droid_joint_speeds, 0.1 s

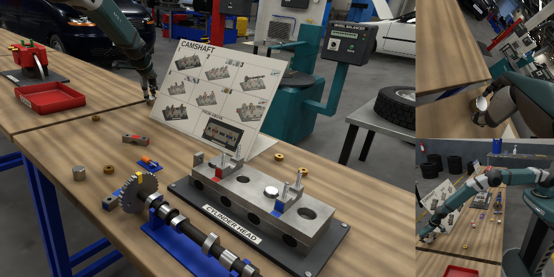R joints 3 81 47 15 -10, 816 -31 882, 1 -11 -99, 100 9 0, 27, tips 15 17 124, 15 76 125, 6 43 74. Torso joints 776. Base. Camera -202 -536 1279, 87 22 -45, 28 -96 7

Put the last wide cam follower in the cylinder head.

[0.00, -0.01, 0.02, -0.01, 0.00, 0.79, 0.000, 0.000, 0.000, 0.000, 0.000, 0.000, 0.000, 0.000, 0.000, 0.000, 0.000, 0.000, 0.00]
